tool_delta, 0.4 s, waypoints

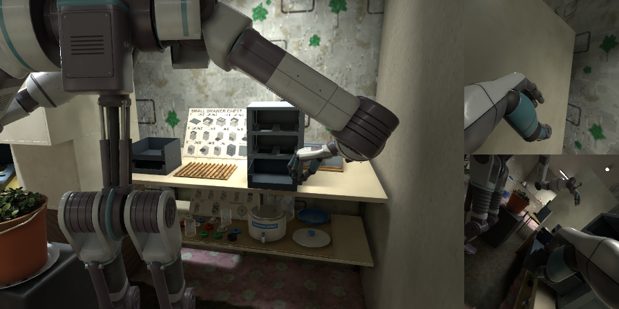R 247 431 1174, -32 92 23, -92 -36 16, 0, tips 21 49 153, 30 67 155, 6 68 155. L -560 37 1517, 15 60 78, 70 49 -51, 56, tips 22 -20 153, 30 -96 155, 6 -96 154. Base. Camera 1253, -1 27 96, 100 3 0

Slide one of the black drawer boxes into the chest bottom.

R480498506501500499501t502522492i499485494m500490495 L500500500500500500501t500500500m500500501 B500500500
